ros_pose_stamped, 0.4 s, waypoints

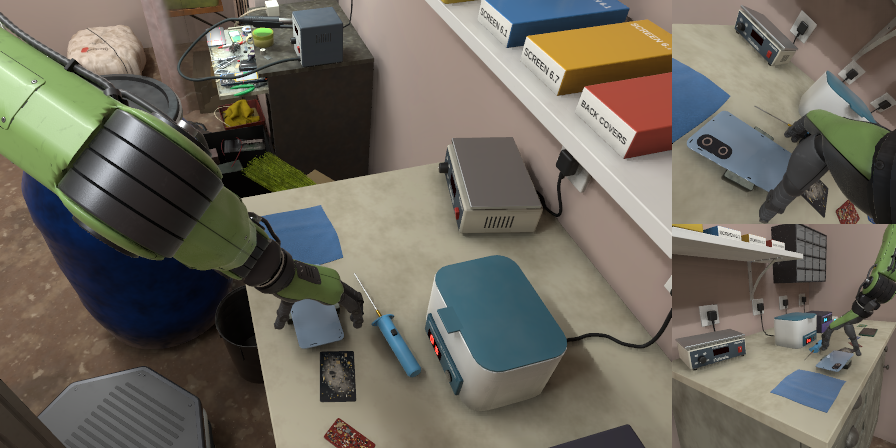R 254 -510 38, -5 -2 -100, 68 -74 -2, 96, tips 15 -12 123, 21 106 124, 4 106 125, -13 107 122. Camera -139 -774 728, 61 35 -71, 50 -87 0
pose: {position: {x: 0.2536, y: -0.5101, z: 0.0379}, orientation: {x: -0.931, y: -0.363, z: 0.028, w: 0.001}}
gripper: {position: 0.0960}
thumb: {thumb_x: 0.0150, thumb_y: -0.0119, thumb_z: 0.1231}
index: {index_x: 0.0211, index_y: 0.1056, index_z: 0.1242}
middle: {middle_x: 0.0040, middle_y: 0.1062, middle_z: 0.1253}
ring: {ring_x: -0.0125, ring_y: 0.1067, ring_z: 0.1216}

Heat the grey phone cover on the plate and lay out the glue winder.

pose: {position: {x: 0.2555, y: -0.5091, z: 0.0184}, orientation: {x: -0.928, y: -0.373, z: 0.010, w: 0.003}}
